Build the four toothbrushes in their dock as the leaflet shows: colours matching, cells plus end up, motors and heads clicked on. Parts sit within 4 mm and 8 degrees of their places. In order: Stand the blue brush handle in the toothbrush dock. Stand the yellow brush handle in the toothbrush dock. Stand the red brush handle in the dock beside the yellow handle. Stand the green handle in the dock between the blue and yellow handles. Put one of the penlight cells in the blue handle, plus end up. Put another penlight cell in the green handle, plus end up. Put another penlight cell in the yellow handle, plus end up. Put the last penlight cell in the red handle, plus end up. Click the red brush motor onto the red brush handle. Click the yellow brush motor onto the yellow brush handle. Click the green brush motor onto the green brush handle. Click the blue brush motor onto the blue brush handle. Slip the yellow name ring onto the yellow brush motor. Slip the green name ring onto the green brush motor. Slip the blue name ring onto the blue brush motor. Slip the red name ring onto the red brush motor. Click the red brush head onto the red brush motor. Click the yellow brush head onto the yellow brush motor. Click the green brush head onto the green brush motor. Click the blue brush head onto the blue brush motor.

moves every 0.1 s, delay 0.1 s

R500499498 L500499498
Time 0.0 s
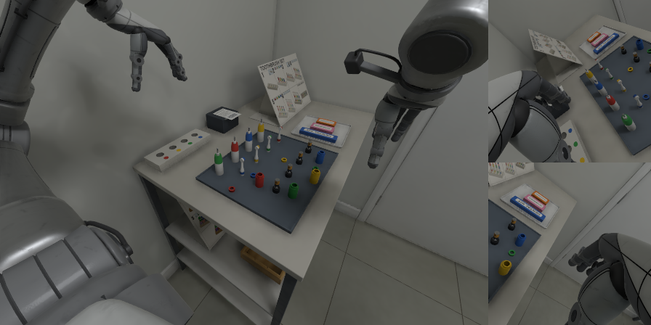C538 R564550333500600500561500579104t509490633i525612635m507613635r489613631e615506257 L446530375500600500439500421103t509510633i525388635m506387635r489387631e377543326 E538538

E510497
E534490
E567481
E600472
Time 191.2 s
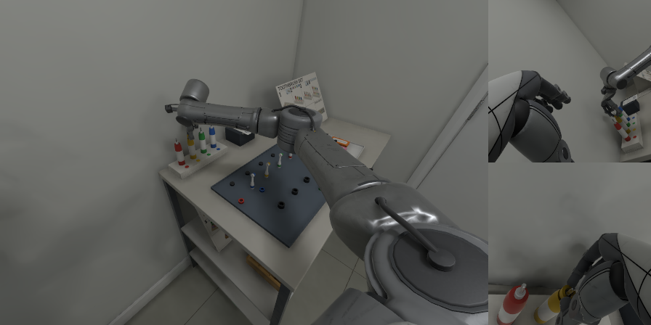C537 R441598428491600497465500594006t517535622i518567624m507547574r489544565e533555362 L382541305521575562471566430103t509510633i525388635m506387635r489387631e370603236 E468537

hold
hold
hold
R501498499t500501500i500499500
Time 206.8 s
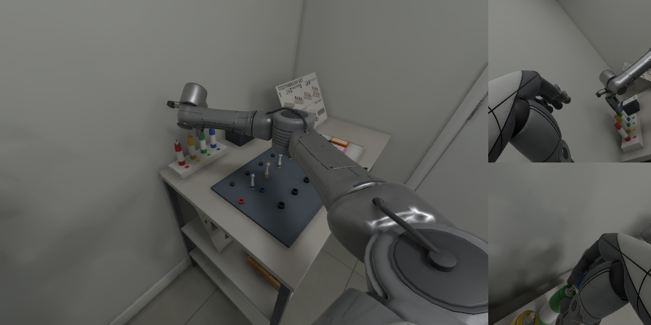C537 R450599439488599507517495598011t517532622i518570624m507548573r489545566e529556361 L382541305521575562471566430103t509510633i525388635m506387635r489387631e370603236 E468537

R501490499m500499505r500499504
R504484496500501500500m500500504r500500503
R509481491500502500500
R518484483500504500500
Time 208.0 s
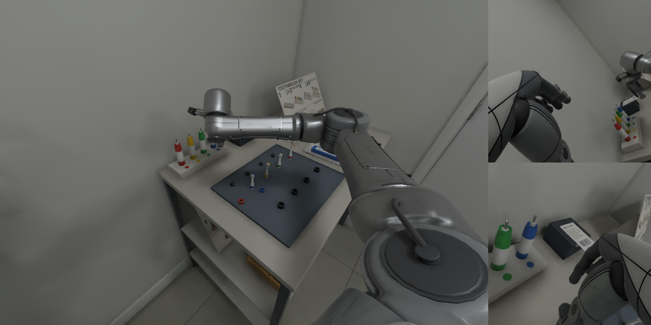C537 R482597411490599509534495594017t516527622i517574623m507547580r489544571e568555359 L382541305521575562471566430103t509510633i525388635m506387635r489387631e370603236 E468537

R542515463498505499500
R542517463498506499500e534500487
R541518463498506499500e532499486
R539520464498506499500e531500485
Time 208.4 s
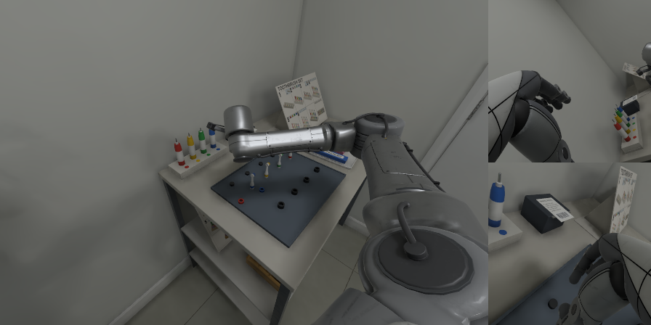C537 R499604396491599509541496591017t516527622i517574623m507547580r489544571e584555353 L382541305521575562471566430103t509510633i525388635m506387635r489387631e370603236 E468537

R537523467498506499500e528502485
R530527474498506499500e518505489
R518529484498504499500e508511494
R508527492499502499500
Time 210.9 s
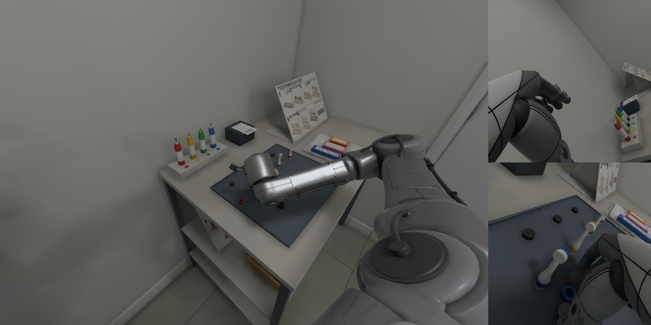C537 R514630383493599507550497587017t516527622i517574623m507547580r489544571e592566347 L382541305521575562471566430103t509510633i525388635m506387635r489387631e370603236 E468537

R500500499t500504500i500497500
Rt501505500i501496500
Rt501505500i501496500
R501500499t501505500i501496500
Rt501505500i500496500
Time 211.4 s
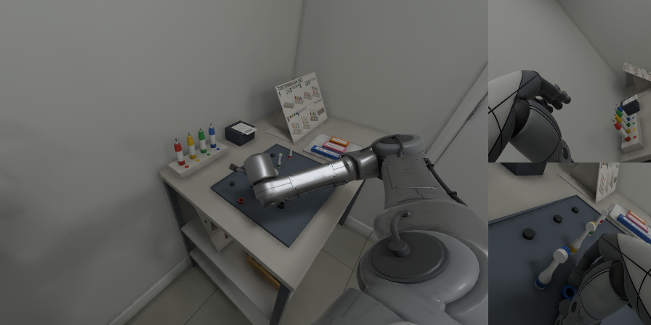C537 R514630383493599507549497587011t517532622i518571623m507547580r489544571e592566347 L382541305521575562471566430103t509510633i525388635m506387635r489387631e370603236 E468537

Ri500496500
Rt501505500i500496500
Rt500502499i500498499
Rt500502499i500498499m500500497r500500498
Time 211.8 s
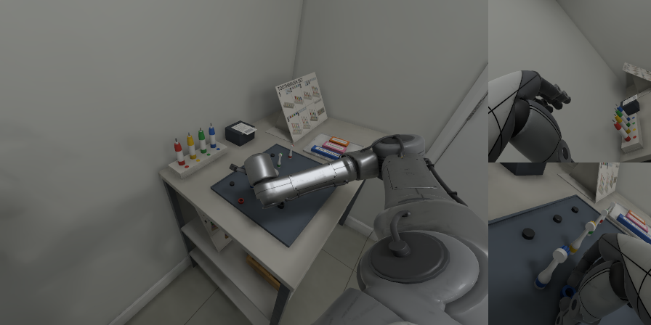C537 R514630383493599507550497587006t517535622i518568624m507547580r489544571e592566347 L382541305521575562471566430103t509510633i525388635m506387635r489387631e370603236 E468537

Rt500502499r500500497
Rt500503499i500497499m500500496r500500497
R500499499m500500497r500500497
R500498499
R500496499
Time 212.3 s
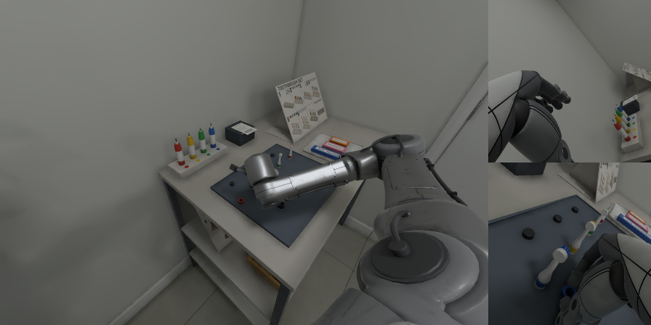C537 R514630383493599507550497587006t517535622i518568623m507547575r489544567e592566347 L382541305521575562471566430103t509510633i525388635m506387635r489387631e370603236 E468537

R500493499
R500490499m500500499r500501499
R500482499
R500472499e499482503
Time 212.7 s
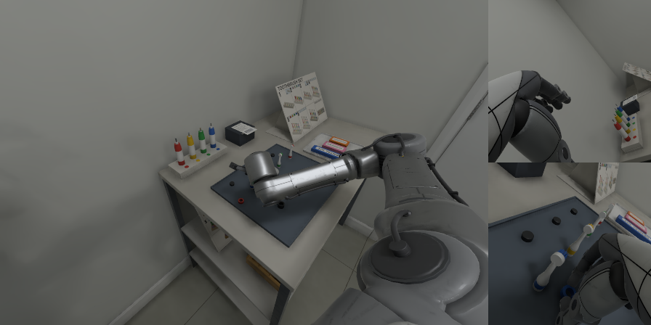C537 R514628383493599507550497587006t517535622i518568623m507547574r489544566e592565347 L382541305521575562471566430103t509510633i525388635m506387635r489387631e370603236 E468537

R500466500
R499464501500498500500
R494468507499494500500
R488472514499490500500
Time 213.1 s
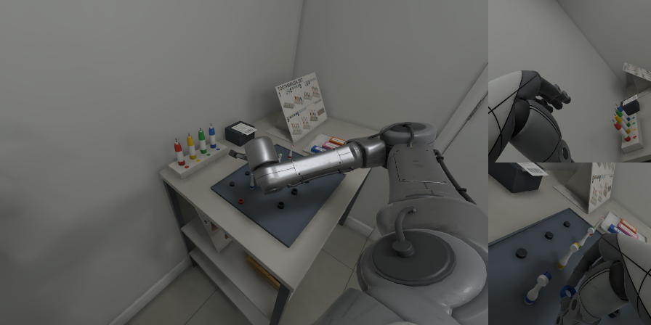C537 R514616383493599507549497587006t517535622i518568623m507547574r489545566e593557347 L382541305521575562471566430103t509510633i525388635m506387635r489387631e370603236 E468537

R484477520500488500500
R481481524501488500500
R479483526500489500500
R478484526500490500500
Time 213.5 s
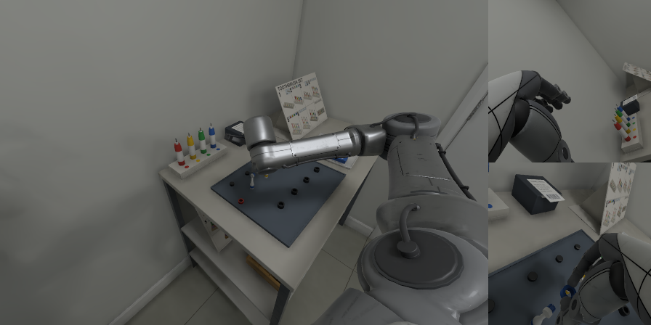C537 R506605393492600505532498595006t517535622i518568623m507547574r489545566e589552350 L382541305521575562471566430103t509510633i525388635m506387635r489387631e370603236 E468537

R478485526501490501500e482497510
R478485527501490501500
R478486527501490501500
R478487527501490500500
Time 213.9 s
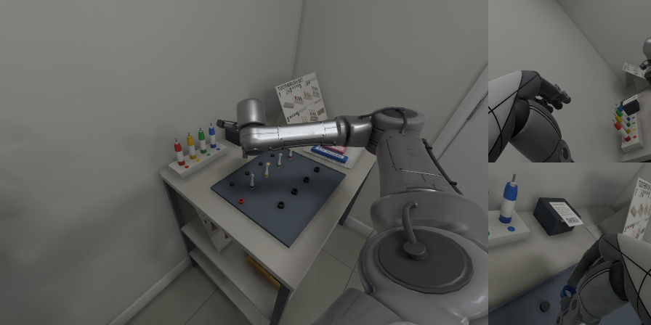C537 R498599403492600503520498598006t517535622i518568623m507547574r489545566e584551353 L382541305521575562471566430103t509510633i525388635m506387635r489387631e370603236 E468537

R478488528501491500500
R477487528501491501500
R477488527501491501500
R477489527501491501500e474498509
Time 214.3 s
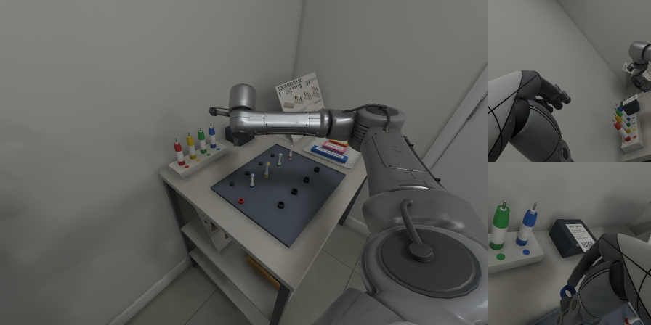C537 R487593417491600502504498600006t517535622i518568623m507547574r489545566e573551357 L382541305521575562471566430103t509510633i525388635m506387635r489387631e370603236 E468537

R477489528501491501500
R477489528501490501500
R477491527501490501500t499503499
R477491528502490500500t499503500
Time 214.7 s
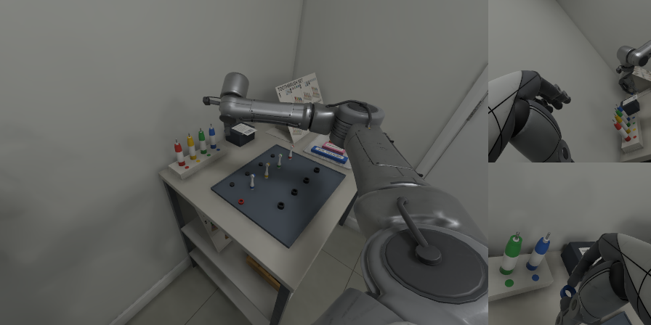C537 R478590428491600500492499600006t517535622i518568623m507547574r489545566e565551360 L382542305521575562471566430103t509510633i525388635m506387635r489387631e370604236 E468537

R477492528502490500500t499503500
R477493528501490501500t499503499
R477495528501489501500t499503499
R478498527502488500500t499503499i501496499
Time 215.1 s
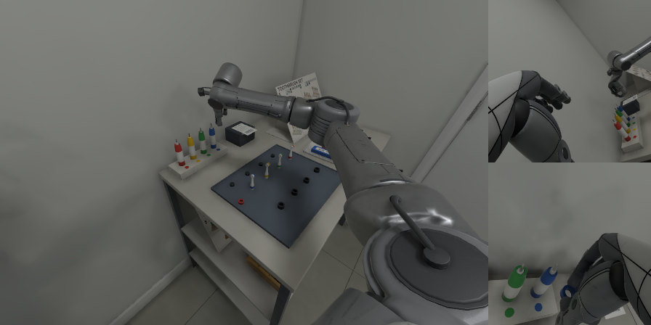C537 R468587440490600499476499597006t517535622i518568623m507547574r489545566e551550362 L382542305521575562471566430103t509510633i525388635m506387635r489387631e370604236 E468537

R482502522502488500500t499503499
R486507516501489501500t499503499
R493510509501493501500t499503499i500497499
R498511503t499503499
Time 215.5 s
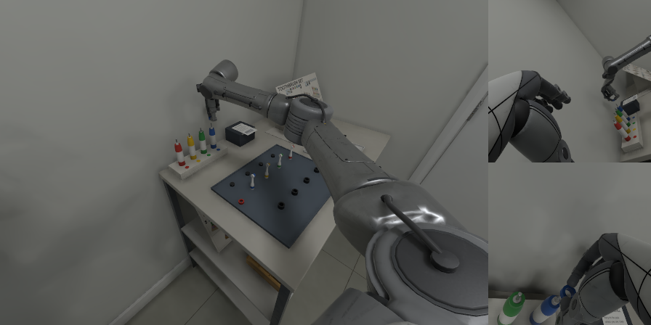C537 R460588450490599497458499591006t517535622i519567623m507547574r489545566e534550362 L382542305521575562471566430103t509510633i525388635m506387635r489387631e370604236 E468537

Rt499503499
R501502499501500500500t499503499
Rt499503499
R500500498t499503499
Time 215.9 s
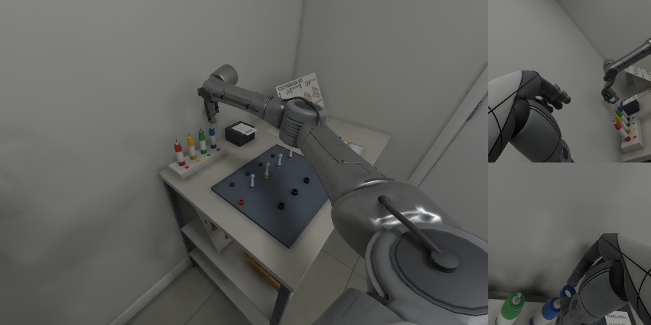C537 R460591451490600498457498590006t517535622i518567623m507547574r489545566e534551362 L382542305521575562471566430103t509510633i525388635m506387635r489387631e370604236 E468537

Rt499503499
Rt499503499
R501499498t499503499
R502499497t499503499
Rt499503499
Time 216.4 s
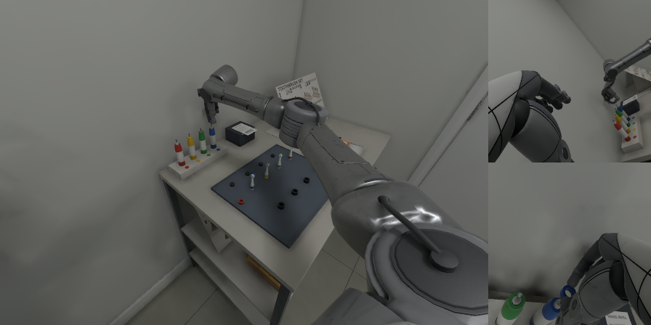C537 R460591451490600498458497591006t517535622i518567623m507547574r489545566e535551362 L382542305521575562471566430103t509510633i525388635m506387635r489387631e370604236 E468537

R501499498t499503499
Rt499503499
Rt499503499
R501500498500500501500t499503499
R501501498499500502500t499503499
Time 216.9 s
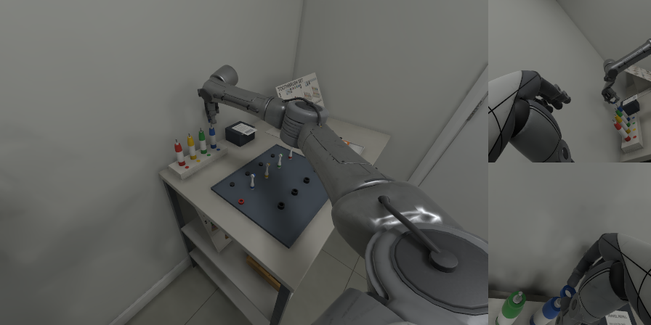C537 R460591451490600498458497591006t517535622i518567623m507547574r489545566e535551362 L382542305521575562471566430103t509510633i525388635m506387635r489387631e370604236 E468537

R502503499499500502500t499503499
R502505499t499503499
R501505499t499503499
R501505498t499503499
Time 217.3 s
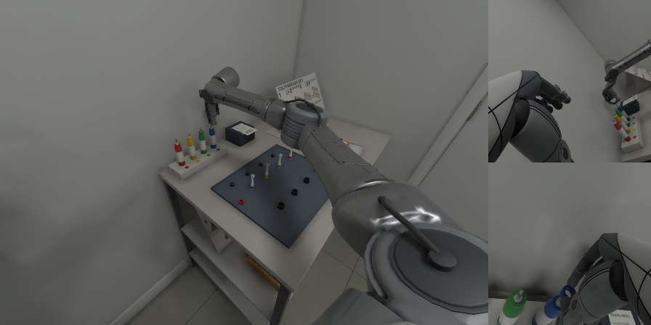C537 R460593451488599497458498591006t517535622i518567623m507547574r489545566e535553362 L382542305521575562471566430103t509510633i525388635m506387635r489387631e370604236 E468537

R501504498t499503499e497501499
R501504498t499503499e496500500
R501504499t499503499
R501505498t499503499
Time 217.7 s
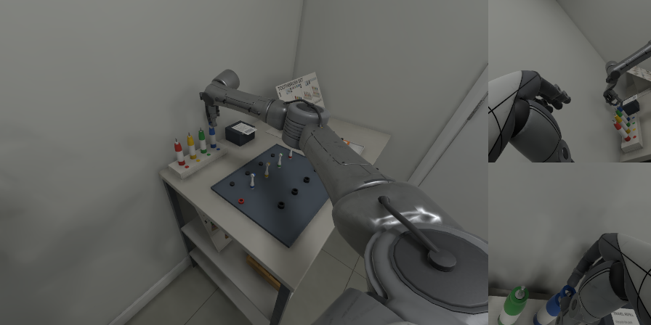C537 R460595451488599497457497590006t517535622i518567623m507547574r489545566e536552362 L382541305521575562471566430103t509510633i525388635m506387635r489387631e370603236 E468537

R500505498t499503499
R500504499t499503500
R501504499t499503500
R501505498t499503499
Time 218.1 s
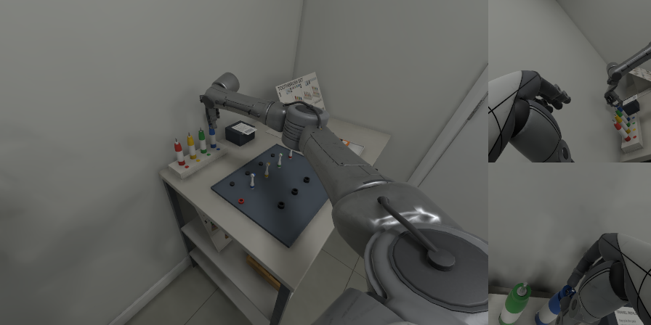C537 R460598451488599497458498591006t517535622i518567623m507547574r489545566e536554362 L382541305521575562471566430103t509510633i525388635m506387635r489387631e370603236 E468537

R501504498t499503499
Rt499503499
Rt499503499
Rt499503499
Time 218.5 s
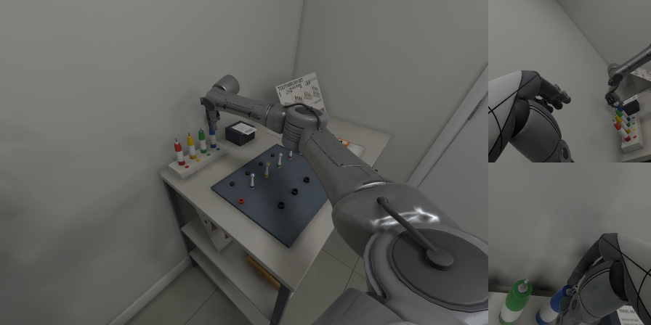C537 R460599451488599497458497591006t517535622i518567623m507547574r489545566e536555362 L382541305521575562471566430103t509510633i525388635m506387635r489387631e370603236 E468537

Rt499503499
Rt499502499i500498499
R501498498t500501500i500499500
Rt500499500i500501500
hold
Rt500499500i500501500
Rt500498500i500501500
Rt499495500i499505500
Rt499493500i499506500m500500503r500499503
R500496499t499495500i499504500m500500505r500499504
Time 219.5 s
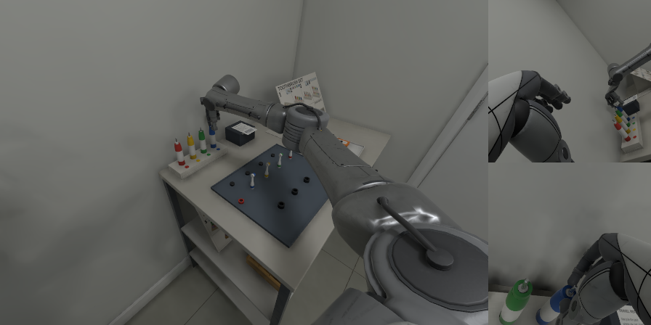C537 R460599451488599497458497591010t517532622i518570624m507547574r489545566e536554362 L382541305521575562471566430103t509510633i525388635m506387635r489387631e370603236 E468537

R500491499r500499504
R501484497m500500503r500500503
R502477496500499500500m500500502
R505477490500497500500
